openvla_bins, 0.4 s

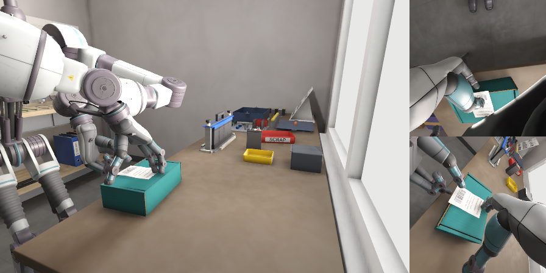R -186 108 629, 7 100 -1, 47 -2 88, 119, tips 21 -29 142, 30 145 144, 6 146 145. L -269 92 747, 89 45 3, 45 -89 -9, 15, tips 21 -33 153, 23 -83 155, 9 -54 92. Base. Camera 364, 0 -97 -26

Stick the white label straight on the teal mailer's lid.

128 128 128 128 128 128 255 128 128 128 128 128 128 128 128 128 132 124 126 128 128 128 32 128 128 128 128 128 128 128 128 128 128 128 128
